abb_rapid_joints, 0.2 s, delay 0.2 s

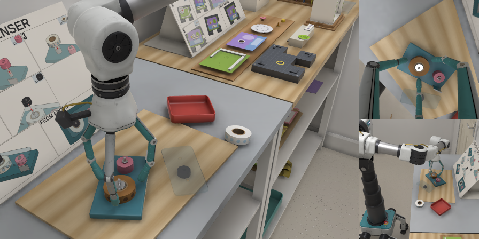R joints 81 7 -101 74 -96 76 -55, 501 116 45, 0 0 -100, 55 -83 0, 75, tips 0 -43 199, 39 22 200, -38 22 200. Torso joints 423. Camera 73 537 592, 47 -68 -56, -81 -58 2
MoveAbsJ [81.5,6.8,-100.8,73.7,-95.8,76.2,-54.9], vmax, fine, tool0;
g_MoveTo 75.0;
Set_thumb [0.0,-42.7,199.2];
Set_index [38.9,22.4,199.6];
Set_middle [-38.3,21.8,199.8];
Set_torso [423.1];

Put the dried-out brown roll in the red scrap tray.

MoveAbsJ [81.0,6.7,-101.1,73.5,-96.2,75.7,-54.9], vmax, fine, tool0;
g_MoveTo 59.7;
Set_thumb [0.0,-34.7,199.2];
Set_index [32.6,18.2,199.6];
Set_middle [-30.3,17.7,199.8];
